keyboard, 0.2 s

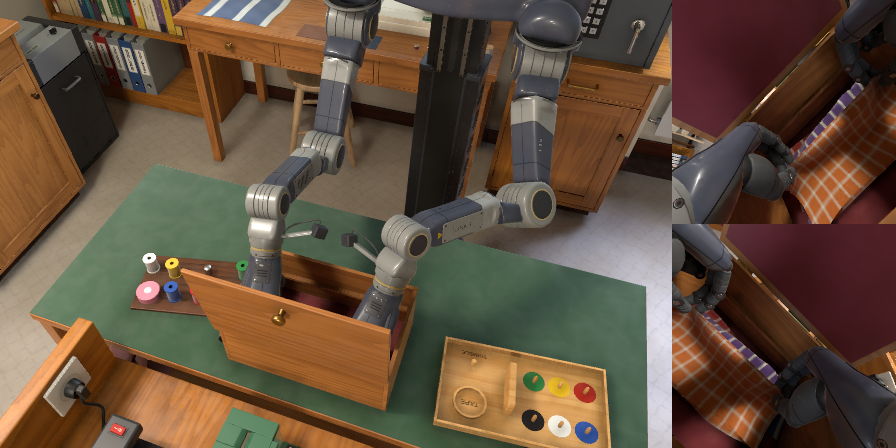R -140 960 615, 0 100 -1, -14 -1 -99, 0, tips 17 33 123, 22 52 124, 7 45 124, -10 43 56, -22 42 51. L 41 961 551, 0 100 1, 52 -1 86, 0, tips 19 -37 122, 23 -55 124, 7 -44 124, -10 -43 56, -22 -42 51. Base. Camera 1040, -1 75 67, 100 2 0

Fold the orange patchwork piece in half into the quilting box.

R> a1 f4 s4 x1 L> a2 f3 s4
